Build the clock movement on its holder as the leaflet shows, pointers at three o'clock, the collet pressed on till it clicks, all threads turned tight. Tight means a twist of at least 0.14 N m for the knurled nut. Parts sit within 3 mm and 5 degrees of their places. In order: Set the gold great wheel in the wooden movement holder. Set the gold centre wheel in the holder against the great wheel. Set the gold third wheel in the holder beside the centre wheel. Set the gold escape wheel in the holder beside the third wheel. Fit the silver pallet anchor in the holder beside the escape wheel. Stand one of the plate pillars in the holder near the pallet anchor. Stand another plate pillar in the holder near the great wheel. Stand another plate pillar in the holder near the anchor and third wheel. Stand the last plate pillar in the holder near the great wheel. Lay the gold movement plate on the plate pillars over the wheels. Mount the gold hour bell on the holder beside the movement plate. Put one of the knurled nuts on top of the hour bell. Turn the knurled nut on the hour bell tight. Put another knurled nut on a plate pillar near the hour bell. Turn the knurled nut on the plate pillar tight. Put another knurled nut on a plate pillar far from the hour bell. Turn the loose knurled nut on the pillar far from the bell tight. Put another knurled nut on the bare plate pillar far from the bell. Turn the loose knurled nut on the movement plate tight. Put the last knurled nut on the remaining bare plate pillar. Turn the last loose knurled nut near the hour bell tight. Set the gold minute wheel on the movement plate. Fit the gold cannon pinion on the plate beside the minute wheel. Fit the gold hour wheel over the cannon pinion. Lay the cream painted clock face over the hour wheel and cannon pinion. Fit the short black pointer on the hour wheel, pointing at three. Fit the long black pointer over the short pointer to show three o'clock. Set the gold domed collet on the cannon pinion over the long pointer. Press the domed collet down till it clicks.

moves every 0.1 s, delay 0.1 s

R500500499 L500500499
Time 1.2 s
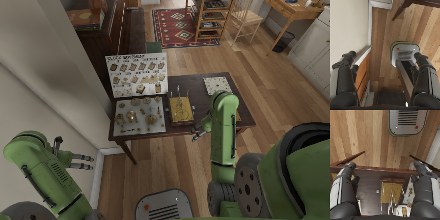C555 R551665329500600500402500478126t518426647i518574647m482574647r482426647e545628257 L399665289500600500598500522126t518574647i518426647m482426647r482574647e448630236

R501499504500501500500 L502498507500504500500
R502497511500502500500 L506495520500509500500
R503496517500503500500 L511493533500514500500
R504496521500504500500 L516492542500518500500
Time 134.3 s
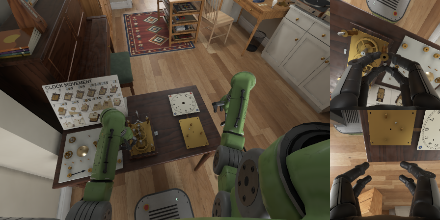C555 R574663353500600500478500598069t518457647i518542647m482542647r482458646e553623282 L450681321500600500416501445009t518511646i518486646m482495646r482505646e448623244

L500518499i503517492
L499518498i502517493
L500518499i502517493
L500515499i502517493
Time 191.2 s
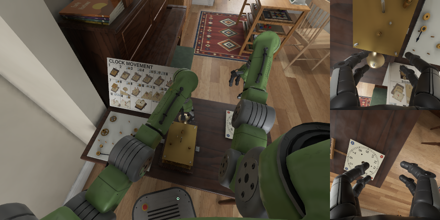C555 R594641379500600500478500598069t518457646i518543647m482543647r482457647e566597310 L515655345501600501400501499079t519552647i518456647m482455647r482544647e475602278

L473498474499483501500t500491500i500512500m500512500r500488500
L473499474499483500500t500491500i500512500m500512500r500488500
L473502474499483500500t500490500i500507500m500512500r500489500
L474504474499483501500t500488500i500506500m500506500r500494500
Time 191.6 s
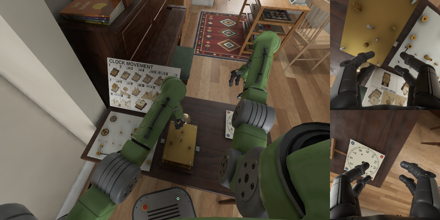C555 R594640380500600500478500598069t518457646i518543647m482543647r482457647e566597310 L504654334501600501403501474053t519540647i518471647m482469647r482530647e466604267

L474506474499483501500t500487500i500504500m500504500r500496500
L474507474499483501500t500496498i500507498m500507498r500493498
L474508473499483500500t500486495i500523492m500523492r500478492
L474509473499483500500t500498500i500501500m500502500r500499500
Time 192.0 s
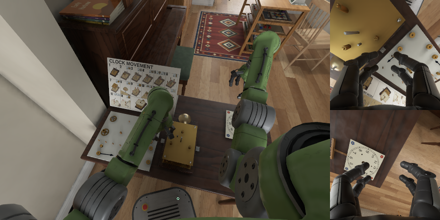C555 R594640380500600500478500598069t518457646i518543647m482543647r482457647e566597310 L493656323500600501413501451033t519527647i518478646m482478647r482522646e458607255

L475511474499484501500t500489498i500511496m500511496r500489496
L476512475499485501500t500502502i500488503m500488503r500512503
L478516477500486500500r500510503
L481520479500487500500m500489503
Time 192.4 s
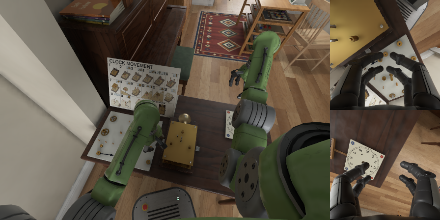C555 R594640380500600500478500598069t518457646i518543647m482543647r482457647e566597310 L483661313500600500427500431014t519518645i518488643m482488643r482512643e452612243

L483525482499489501500r500504501
L486528485499491501500i500499501
L489525488500493500500
L492519491501495500500
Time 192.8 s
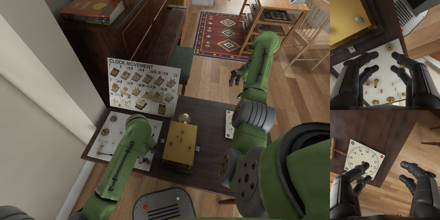C555 R594640380500600500478500598069t518457646i518543647m482543647r482457647e566597310 L476671305500600500440500420029t519522646i518477646m482478646r482522647e448616234

L494515493500497500500
L496513495500498500500
L498511497
L499508499
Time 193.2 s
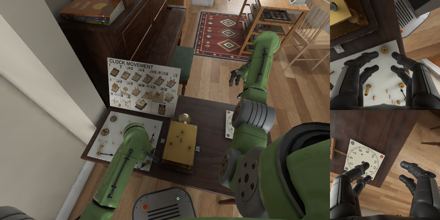C555 R594640380500600500478500598069t518457646i518543647m482543647r482457647e566597310 L473678302500600500445500417029t519522646i518478647m482478646r482522646e446619230

L499504499
hold
hold
L501505499
